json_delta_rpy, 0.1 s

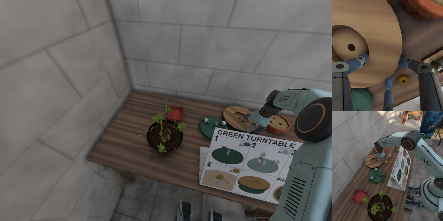R 564 -164 27, 2 0 -100, -92 -40 -2, 64, tips 0 -55 146, 27 18 145, -28 18 144. Base. Camera 51 231 644, 64 17 -75, 26 -96 0

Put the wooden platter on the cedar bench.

{"arm": {"grip": 0.46, "thumb": {"thumb_x": 0.0, "thumb_y": -3.2, "thumb_z": 0.0}, "index": {"index_x": 2.9, "index_y": 1.2, "index_z": -0.1}, "middle": {"middle_x": -3.0, "middle_y": 1.2, "middle_z": 0.0}}}
